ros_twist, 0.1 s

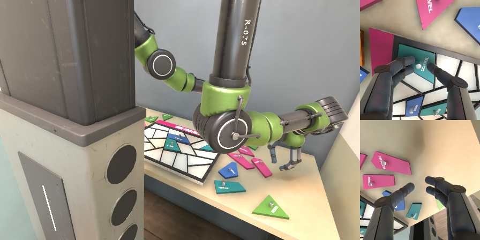R 374 -399 895, 0 0 -100, -59 -81 0, 22, tips 0 -20 146, 12 19 146, -12 19 146. L 453 -135 845, 1 1 -100, -98 -17 -1, 25, tips 0 23 146, 12 -19 146, -12 -19 146. Base. Camera -284 -296 1267, 83 40 -40, 46 -88 8

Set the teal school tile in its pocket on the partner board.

right_twist: {linear: {x: 0.000, y: 0.000, z: 0.000}, angular: {x: 0.00, y: 0.00, z: 0.00}}
right_gripper: {position: 0.022}
right_thumb: {thumb_x: 0.000, thumb_y: 0.000, thumb_z: 0.000}
right_index: {index_x: 0.000, index_y: 0.000, index_z: 0.000}
right_middle: {middle_x: 0.000, middle_y: 0.000, middle_z: 0.000}
left_twist: {linear: {x: -0.056, y: -0.025, z: 0.072}, angular: {x: 0.00, y: 0.00, z: 0.43}}
left_gripper: {position: 0.023}
left_thumb: {thumb_x: 0.000, thumb_y: -0.013, thumb_z: -0.007}
left_index: {index_x: 0.000, index_y: 0.000, index_z: 0.000}
left_middle: {middle_x: 0.000, middle_y: 0.000, middle_z: 0.000}
cmd_vel: {linear: {x: 0.000, y: 0.000}, angular: {z: 0.00}}
